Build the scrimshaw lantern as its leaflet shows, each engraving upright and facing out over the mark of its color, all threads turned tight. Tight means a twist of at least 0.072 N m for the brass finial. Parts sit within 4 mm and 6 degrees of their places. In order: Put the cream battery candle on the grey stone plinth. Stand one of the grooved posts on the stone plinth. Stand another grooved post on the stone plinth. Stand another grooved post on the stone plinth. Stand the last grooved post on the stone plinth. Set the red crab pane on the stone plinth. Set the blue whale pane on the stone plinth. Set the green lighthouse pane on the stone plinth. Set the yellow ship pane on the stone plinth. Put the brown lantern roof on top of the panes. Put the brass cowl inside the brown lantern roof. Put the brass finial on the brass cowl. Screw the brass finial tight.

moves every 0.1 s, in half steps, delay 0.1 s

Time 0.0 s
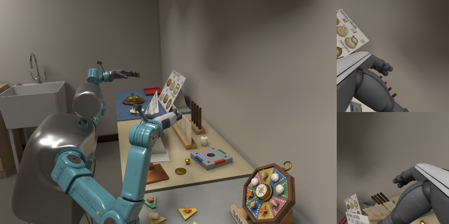C518 R491581488475510596597498526096t515488623i521606624m504606625e459644414 L448566620587508452452496412096t515512623i521394624m504394625e383624657

hold
R498496499 L498496499
R498488499e495486497 L496488499e494490498
R496478499e489474495 L496478499e492480498
R494468498501500498500e485464494 L496470499501500498500e488472497
R498462499e485458496 L498462499e482462497
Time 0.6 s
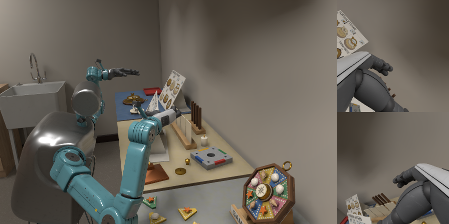C518 R490576488474510596597497526096t515488623i521606624m504606625e457639413 L447562620587508452452496412096t515512623i521394624m504394625e381620657

R498452499e488448499 L498454499e474450497
R498448499e489446501 L496448501e466444495
R498450499e489448501 L498450499e470446496
R500460500e487456501 L500460500e482456497
R500462500e487458501 L500462500e484460498
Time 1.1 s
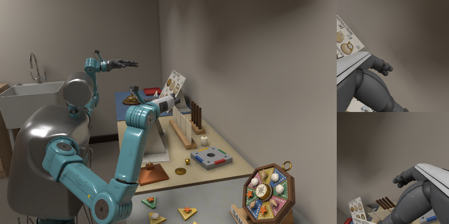C518 R490563488474510596597497526096t515488623i521606624m504606625e454625413 L446549620587508452452496412096t515512623i521394624m504394625e373606656

R502464501e487458501 L500462500e484460498
R500460500e487456503 L498458499e478456496
R500458500e487454503 L500458500e476452496
R500460500e487454503 L500460500e480454497
R500460500e487454501 L500458500e480454497
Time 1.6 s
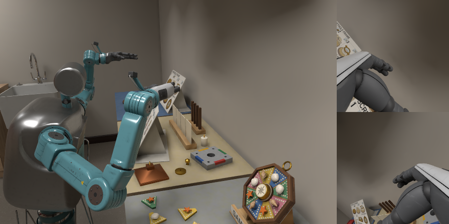C518 R490552488474510596597497526096t515488623i521606624m504606625e450613414 L446538620587508452452496412096t515512623i521394624m504394625e368594655

R502460501e489456501 L502460501e478454496
R500460500e489456501 L500460500e476454496
R500462500e489458503 L500464500e478454496
R500460500e489456503 L500460500e474450495
R500458500e489454503 L500458500e470444494
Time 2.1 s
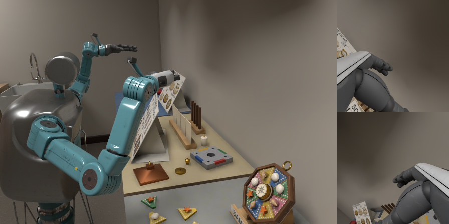C518 R490543488474510596597497526096t515488623i521606624m504606625e448604415 L446529620587508452452496412096t515512623i521394624m504394625e363583654

R502458501e489454501 L500458500e469442494
R502460501e489454501 L502460501e469442494
R502462501e489456501 L502460501e472444495
R502462501e489456501 L502460501e471442492
R502462501e491456502 L502460501e469440492
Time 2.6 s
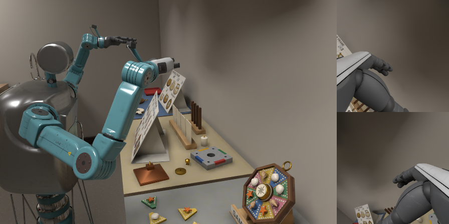C518 R490532488474510596597497526096t515488623i521606624m504606625e445591415 L447517620587508452452496412096t515512623i521394624m504394625e355568652

R502464501e491458502 L502462501e475444493
R502464501e491458502 L502464501e479446494
R502464501e491458502 L502464501e481448495
R502470501e489460501 L502470501499500502500e490458497
R502478501499500502500e488468499 L502478501e499472502
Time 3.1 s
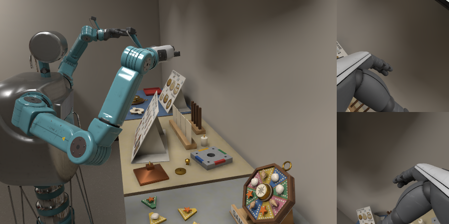C518 R491521488474510596597497526096t515488623i521606624m504606625e442578416 L447507620587508452452496412096t515512623i521394624m504394625e347551651

R502488501e492480498 L504488501e501484502
R502498501 Le500494500
hold
L500500500
hold
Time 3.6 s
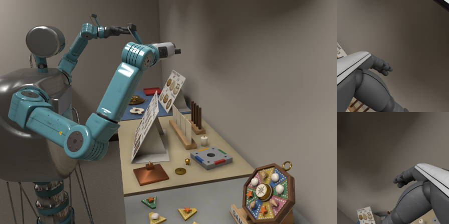C518 R492520488474510596597498526096t515488623i521606624m504606625e441576416 L448506620587508452452496412096t515512623i521394624m504394625e348549651

hold
R500498500 B502501498
B508506492
B518514483
B529521474
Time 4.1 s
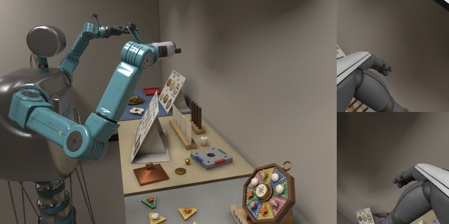C518 R492520487476510597597498524096t515488623i521606624m504606625e442576416 L451505620586508450451496413096t515512623i521394624m504394625e351549652

B538527466
B545531460
B549533456
B549534455
B547533456
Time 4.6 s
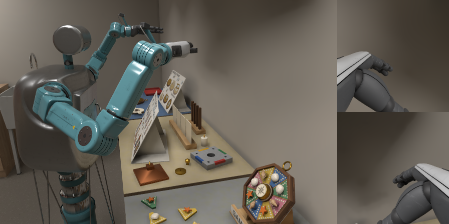C518 R511520487492510599600498508096t515488623i521606624m504606625e448576425 L492506625577509437437496423096t515512623i521394624m504394625e399549673

B543530460
B537526466
B528520474
B518512483
B507505493
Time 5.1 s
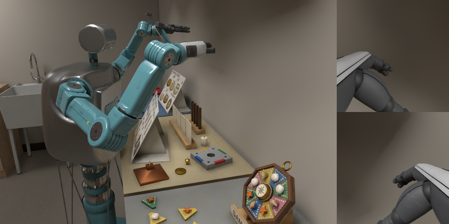C518 R523520484504510599600498496096t515488623i521606624m504606625e453576430 L521506623569509428428495431096t515512623i521394624m504394625e434549682

hold
hold
hold
hold
hold
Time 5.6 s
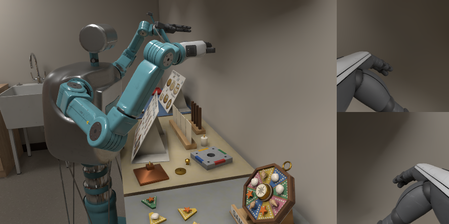C518 R523520484504510599600498496096t515488623i521606624m504606625e453575430 L520506623569508428428496431096t515512623i521394624m504394625e434549682

hold
R503516512498500500500t500502501i500498501m500498500
R507536526494500500500t500507501i500493501m500492500
R510560544490502500500t500511501i500489501m500488500
R513576557488502501500t500512500i500487500m500488500
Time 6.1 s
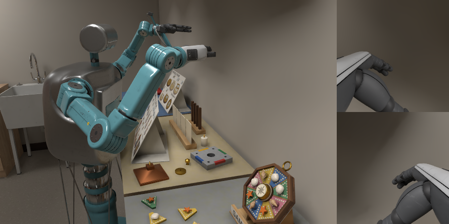C518 R524527489505514599600498495088t515495624i521598626m504599625e453579430 L521506623569508428428496431096t515512623i521394624m504394625e435549682

R515588567486502501500t500512500i500489500m500488500
R518594571484500501500t500504500i500499500m500498500
R518596571484500503500t500514500i500492500m500494499
R516596571484502503500t500504500i500496500m500496500
R516596571484502501500t500508500i500495500m500497500
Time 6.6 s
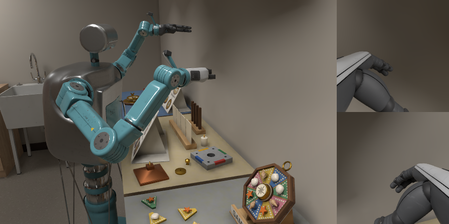C518 R529553508506528596600499494060t515511624i521585626m504587625e453588434 L521506623569508428428496431096t515512623i521394624m504394625e434549682

R516596571484502501500t500497500i500501500m500498501
R518596573484502501500i500501500m500499500
R518596573484502501500
R516596571484502503500
R516596571484502503500
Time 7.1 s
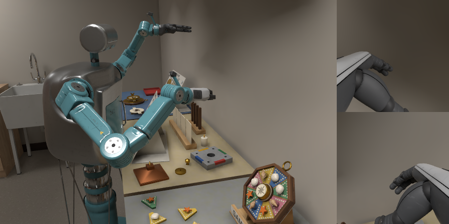C518 R533579527506542591600499493062t515508624i521586626m504585625e457597444 L521506623569508428428496431096t515512623i521394624m504394625e434549682

R518596571484502501500
R518596571484502501500
R518596571484502503500e513538563
R516596573484502503500
R516596573484502501500
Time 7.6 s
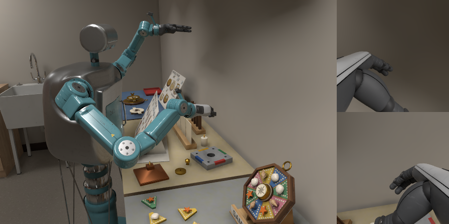C518 R538606546506555584600500492062t515508624i521586626m504585625e462606459 L521506623569508428428496431096t515512623i521394624m504394625e434549682

R518596571484502501500
R518596571484502501500
R516596571484502501500
R515592569484502501500
R515584563486504501500
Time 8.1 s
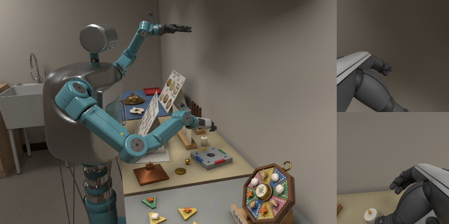C518 R542630563506565576600500492062t515508624i521586626m504585625e464610475 L521506623569508428428496431096t515512623i521394624m504394625e434549682

R512566549490502501500
R508546534492502500500
R505522516
hold
hold
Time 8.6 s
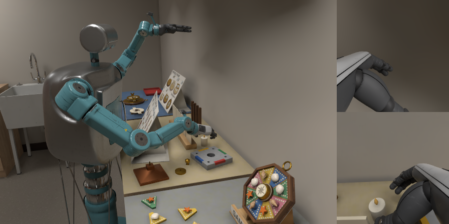C518 R544643573507571570600500490062t515508624i521586626m504585625e465611489 L521506623569508428428496431096t515512623i521394624m504394625e434549682

hold
hold
R502510510
R503520520e509488518
R503528528e513482523
R506530530e513482527
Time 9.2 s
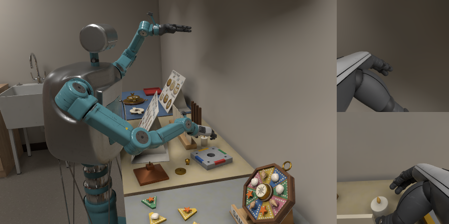C518 R545645576507571570600500490062t515508624i521586626m504585625e466610491 L521506623569508428428496431096t515512623i521394624m504394625e435549682

R503528528e511484529
R503522522e509486526
R501512514
hold
hold
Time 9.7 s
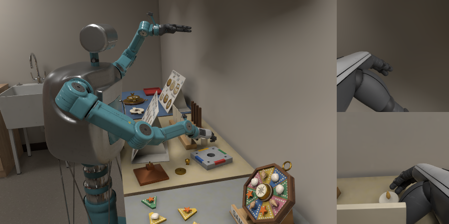C518 R546651581507571570600500490062t515508624i521586626m504585625e468606497 L521506623569508428428496431096t515512623i521394624m504394625e435549682

hold
Rt500506500i500495500m500495500
Rt500511500i500489500m500489500
Rt500512500i500489500m500488500
Rt500511500i500488500m500488500
Rt500510500i500489500m500490500
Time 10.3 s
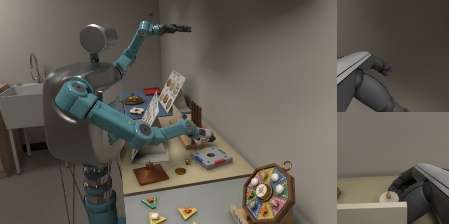C518 R546651581507571570600500490038t515520625i521573626m504573625e468606497 L521506623569508428428496431096t515512623i521394624m504394625e435549682

Rt500508500i500494500m500495500
Rt500502499i500498499m500499499
Rt501509497i500494498m500497498
Rt501516496i500490497m500495498
Rt501518495i499489497m500494498
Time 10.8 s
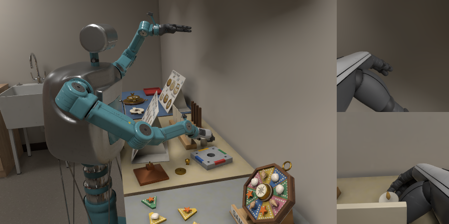C518 R546651581507571570600500490032t516522624i521569625m504570625e468606497 L521506623569508428428496431096t515512623i521394624m504394625e435549682

R500500500t501518496i499488497m500493498
hold
hold
Rt502517496
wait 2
Rt502518496
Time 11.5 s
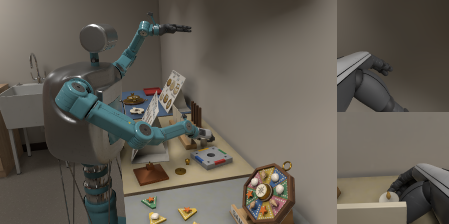C518 R546651581507571570600500490031t516523624i521569625m504569625e468606497 L521506623569508428428496431096t515512623i521394624m504394625e435549682

hold
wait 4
R500484500e509490490
R500466494e519478473
R500450470e525468445
R499446442e522468421
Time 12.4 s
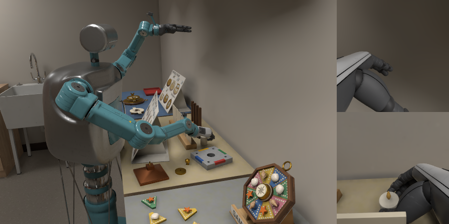C518 R546646580507571570600499490031t516523624i521569625m504569625e471603491 L521506623569508428428496431096t515512623i521394624m504394625e435549682

R500452416500498502500e511474403
R503462398
R508480387e489486402
R512494385e482488413
R513510397
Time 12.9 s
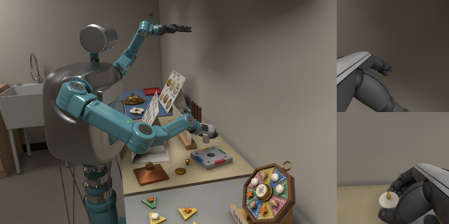C518 R546637555507571570600500490031t516523624i521569625m504569625e471598466 L521506623569508428428496431096t515512623i521394624m504394625e435549682

R512516415500500500500
R507524446
R504526470
R501518488
hold
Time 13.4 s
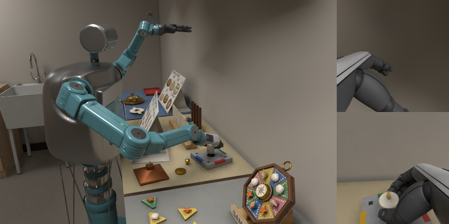C518 R548642539507571570600500490031t516523624i521569625m504569625e468597459 L521506623569508428428496431096t515512623i521394624m504394625e435549682

hold
hold
R502504502494500500500
R502508502492500500500
R502506502494500500500
hold
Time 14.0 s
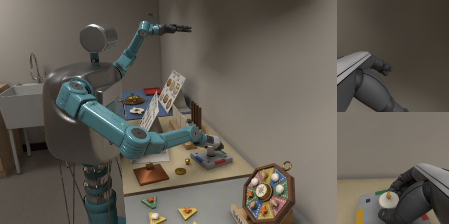C518 R549643539507573568600500490031t516523624i521569625m504569625e468597460 L521506623569508428428496431096t515512623i521394624m504394625e435549682

hold
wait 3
R500502500
R500508500
R500512500
R500512500
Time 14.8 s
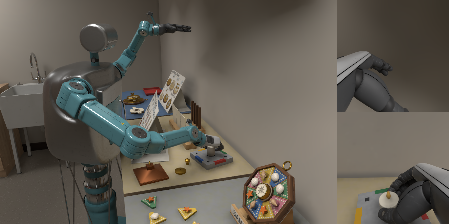C518 R549644539507574567600500490031t516523624i521569625m504569625e468597460 L521506623569508428428496431096t515512623i521394624m504394625e435549682

R500510500
R500510500
R500512500
R500512500
R500510500
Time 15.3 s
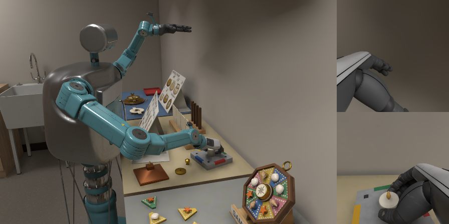C518 R549648539506574567600500490031t516523624i521569625m504569625e468598461 L521506623569508428428496431096t515512623i521394624m504394625e435549682

R500510500
R500508500
R500500500
hold
R500500500
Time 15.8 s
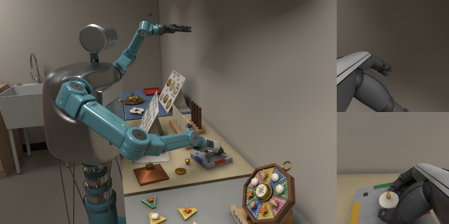C518 R549649539507574567600500491031t517523624i521568625m504569625e468599462 L520506623569508428428496431096t515512623i521394624m504394625e435549682

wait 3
Rt501515497i500490498m500495499
Rt501506499i500496499m500498499
Rt500499500i500501500m500501500
Rt500499500
Rt500499500i500502500m500502500
Rt500498500i500502500m500502500
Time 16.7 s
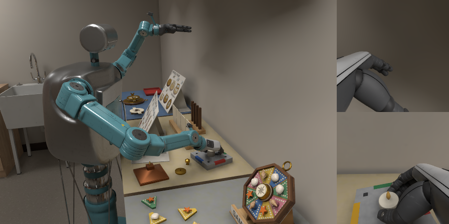C518 R549649539507574567600500490034t517521624i521570625m504570625e468599461 L521506623569508428428496431096t515512623i521394624m504394625e435549682

Rt500496500i500505500m500505500
Rt499492500i500509500m500509500
Rt499494500
hold
hold
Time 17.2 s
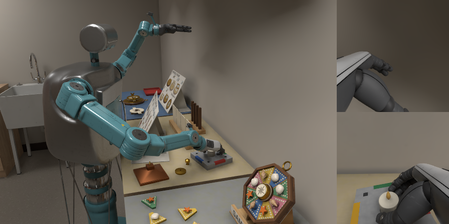C518 R549649539506574567600500490050t516514624i521578625m504579625e468599461 L521506623569508428428496431096t515512623i521394624m504394625e435549682

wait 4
Li499500500m500513500
Li496500500m500539491
Li495500500m501556468
Li495500500m502546454
Lm502522460
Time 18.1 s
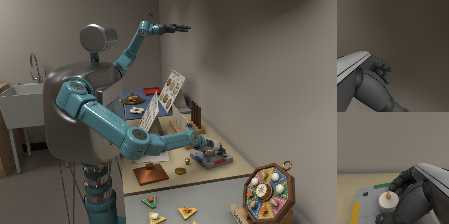C518 R549649539506574567600500490052t516513624i521580625m504580625e468599461 L521506623569508428428496431083t515512623i518394624m504434614e435549682

hold
Li500499500
hold
hold
R497488488 L502518510504502504500t500496501i500504501
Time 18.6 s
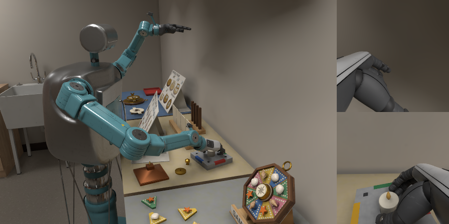C518 R549649539506574567600500490052t516513624i521580625m504580625e468599461 L521506623569508428428496431072t515512623i515395624m506456574e435549682

R497472474 L507538518510506509500t500490501i500509501
R496456454 L515564525519512517500t500489501i500513501
R489444438 L520588535527516521500t500487500i500510500
R482434423502500502500 L518604543531518524500t500488500i500510500
R478430413502502502500 L518608547533518524500t500488500i500511500
